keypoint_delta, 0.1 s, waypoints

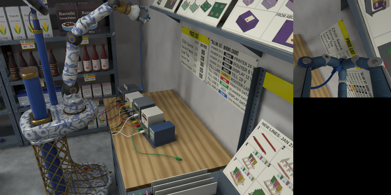R 5 240 1569, 78 41 47, 62 -46 -63, 9, tips 0 -15 133, 8 4 131, -11 7 133. Base. Camera 1790, -1 46 89, 100 2 0

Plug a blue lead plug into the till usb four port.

R500500500504496494494504505t500504497i500500501m502495498 B492478500
